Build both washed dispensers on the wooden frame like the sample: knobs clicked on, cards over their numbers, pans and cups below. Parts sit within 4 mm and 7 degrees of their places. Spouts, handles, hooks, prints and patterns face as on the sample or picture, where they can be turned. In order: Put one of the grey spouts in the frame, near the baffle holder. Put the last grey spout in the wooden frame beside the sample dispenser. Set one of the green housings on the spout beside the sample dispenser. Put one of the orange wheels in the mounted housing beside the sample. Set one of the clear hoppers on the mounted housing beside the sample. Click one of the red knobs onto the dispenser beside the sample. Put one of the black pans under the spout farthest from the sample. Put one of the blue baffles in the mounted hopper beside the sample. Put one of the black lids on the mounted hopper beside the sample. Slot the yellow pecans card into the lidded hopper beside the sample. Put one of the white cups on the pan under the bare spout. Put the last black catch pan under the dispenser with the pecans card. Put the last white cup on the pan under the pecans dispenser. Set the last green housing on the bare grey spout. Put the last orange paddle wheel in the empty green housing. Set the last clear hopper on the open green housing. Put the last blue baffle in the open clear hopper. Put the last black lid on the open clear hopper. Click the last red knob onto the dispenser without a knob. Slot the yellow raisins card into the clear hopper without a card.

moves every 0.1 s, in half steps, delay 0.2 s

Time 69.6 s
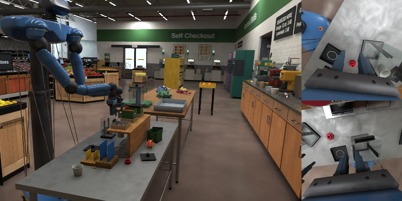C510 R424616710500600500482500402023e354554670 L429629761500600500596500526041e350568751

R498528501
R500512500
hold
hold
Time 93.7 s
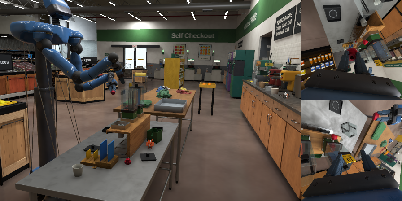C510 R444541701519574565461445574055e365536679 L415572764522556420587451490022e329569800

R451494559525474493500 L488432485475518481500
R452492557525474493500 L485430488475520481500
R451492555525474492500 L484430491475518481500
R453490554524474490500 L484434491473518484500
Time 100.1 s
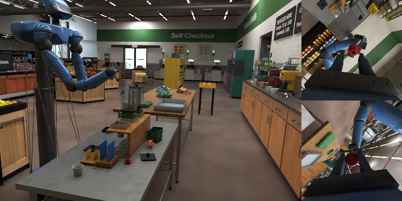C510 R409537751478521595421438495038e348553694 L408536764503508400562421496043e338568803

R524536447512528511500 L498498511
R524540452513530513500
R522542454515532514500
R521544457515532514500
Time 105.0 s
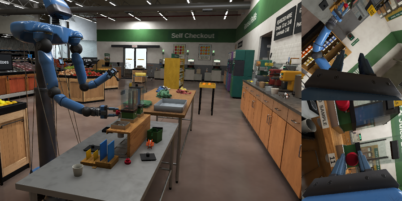C510 R443598670600501509501400500038e314567688 L407535768503508400562421495043e339568804

R511498496
R510500499
R508500499
hold
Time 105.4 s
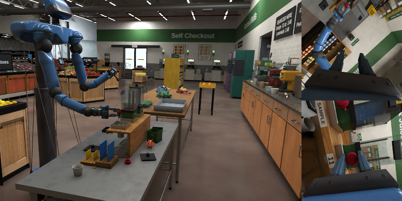C510 R445598669600501509501400500038e316567688 L407535768503508400562421495043e339568804

hold
hold
R508500497
R511502496
R515502495500502500500
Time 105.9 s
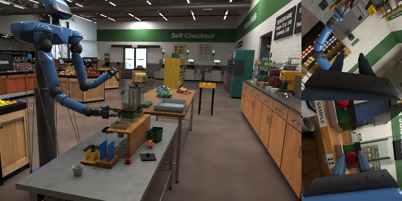C510 R446598669600501510501400500038e317566687 L407535768503508400562421495043e339568804

R520502495
L506502498498500501500
R519502493
hold
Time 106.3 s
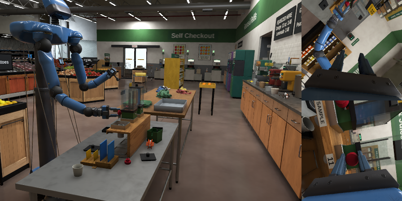C510 R446598669600500510500400500038e319566687 L406535768503508400561421496043e338567804

hold
R509502497
R502500499
R494500502
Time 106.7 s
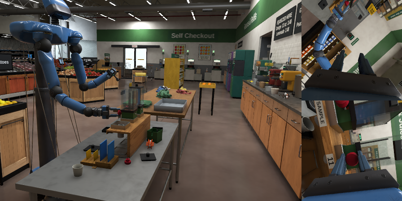C510 R446598669600500510500400500038e319566687 L406535768503507400561421496043e338568804

R486498503
R486498503
hold
hold
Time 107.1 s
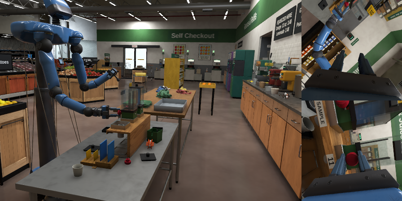C510 R445598670600501509501400500038e316567688 L408535768503507400562422496043e339568804

hold
hold
R500498500
R506498500500500500500
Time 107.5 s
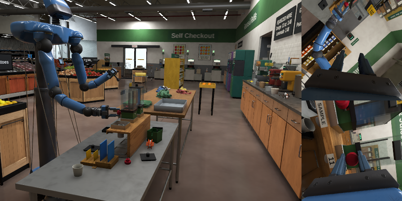C510 R445598670600501509501400500038e316567688 L408535768503507400562421496043e338568804

R506498500
R504498499500500500514
hold
hold
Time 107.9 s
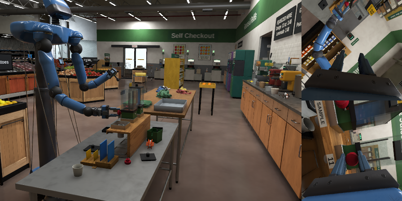C510 R445598670600501509501400500038e317566687 L407535768503507400562421496043e338568804

hold
hold
hold
R483500500
R465500497500500500468
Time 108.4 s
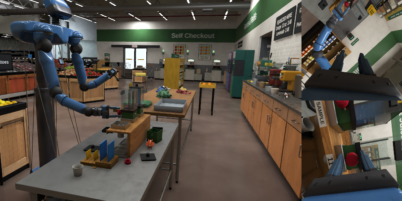C510 R446598670600501509501400500052e317566687 L407535768503507400562421496043e338568804

R452498495
R446496497497498499500
R455492511492492496500
R472484524487488494500
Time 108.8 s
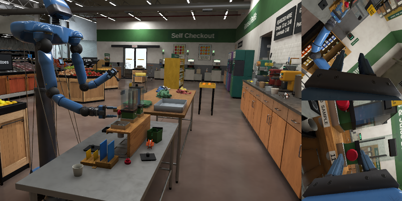C510 R438597669600501509501400500051e311568689 L408535768503507400562421496043e338568804

R490478537481482494500
R499476547477476493500
R504478547474474492500
R506478547473474490500
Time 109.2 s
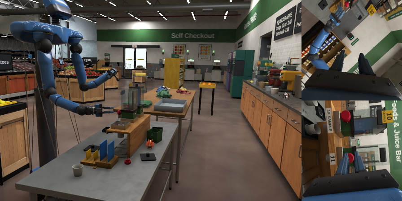C510 R433593677597499523495401514020e305569691 L407535768503507400562421496043e338568804

R507480544471474491500
R505482540471476491500
R504486535472476493500
R505488532472476493500
